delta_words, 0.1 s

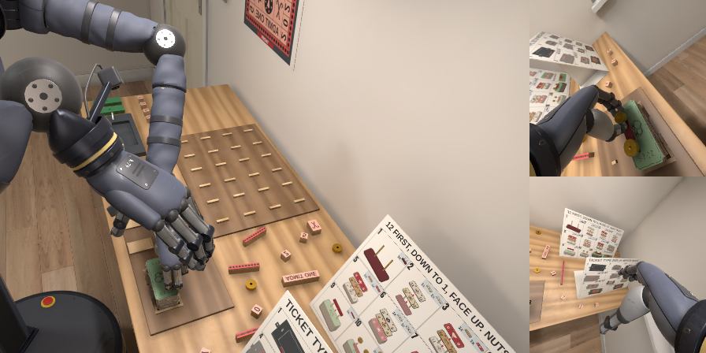R -94 416 364, 0 100 0, 98 0 -18, 96, tips 15 -12 123, 21 106 124, 4 106 125, -13 107 122, -28 104 102. L -140 808 588, 0 100 0, -41 0 91, 17, tips 15 -31 124, 24 -64 125, 6 -63 125, -10 -43 56, -22 -42 51. Base. Camera 882, 6 64 77, 100 -10 0

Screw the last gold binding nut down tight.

R right 0t500500500 L right 1 near 1 cw 24 close 15t500496498i499502499m501501499r500499500l500500500 B500500500
